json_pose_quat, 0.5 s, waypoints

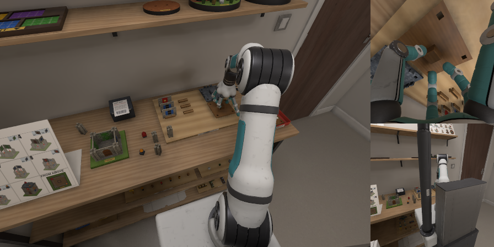R 628 -253 69, 11 0 -99, -2 100 0, 41, tips 0 -29 147, 112 -37 130, 17 23 147, -17 23 146, -113 -36 129. Base. Head -18 49. Camera 17 162 717, 62 -20 -76, -30 -95 0
{"arm": {"position": [0.628, -0.253, 0.069], "rotation": [0.053, -0.012, 0.999, 0.001], "gripper": 0.041, "thumb": [0.000, -0.029, 0.147], "index": [0.112, -0.037, 0.130], "middle": [0.017, 0.023, 0.147], "ring": [-0.017, 0.023, 0.146], "little": [-0.113, -0.036, 0.129]}, "base": [0.000, 0.000, 0.000], "head": [-0.309, 0.862]}

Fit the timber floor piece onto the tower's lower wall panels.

{"arm": {"position": [0.629, -0.255, 0.062], "rotation": [0.053, -0.012, 0.999, 0.002], "gripper": 0.042}, "head": [-0.306, 0.861]}
